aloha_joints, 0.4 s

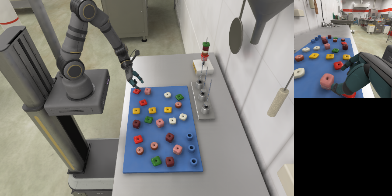R joints -37 24 6 134 119 -66 35, 365 52 68, 65 -21 -73, -32 -95 0, 25, tips 13 13 104, 13 65 105, 5 36 62. Torso joints 577. Base. Camera 463 -767 794, -6 70 -71, 100 1 -7
[-0.639, 0.426, 0.111, 2.335, 2.083, -1.145, 0.613, 0.31, 0.013, 0.013, 0.104, 0.013, 0.065, 0.105, 0.005, 0.036, 0.062, 0.577, 0.000, 0.000, 0.000]

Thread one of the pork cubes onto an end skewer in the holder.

[-0.602, 0.576, 0.050, 2.258, 1.948, -1.060, 0.659, 0.31, 0.013, 0.013, 0.104, 0.013, 0.066, 0.105, 0.005, 0.037, 0.061, 0.577, 0.000, 0.000, 0.000]
